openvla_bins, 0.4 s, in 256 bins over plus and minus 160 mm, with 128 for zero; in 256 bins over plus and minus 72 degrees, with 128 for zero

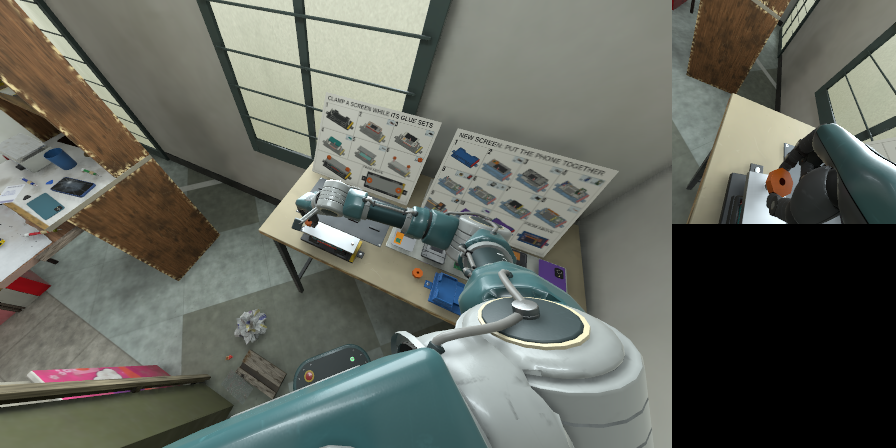R -87 -10 734, 0 54 84, -69 -61 39, 13, tips 15 28 124, 15 66 125, 6 45 63, -10 42 56, -22 42 51. Base. Head -18 57. Camera 691, 0 -54 -84

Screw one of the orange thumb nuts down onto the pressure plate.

128 129 129 128 128 128 1 128 128 128 128 128 128 128 128 128 128 128 128 128 128 128 128 128 128 128 128
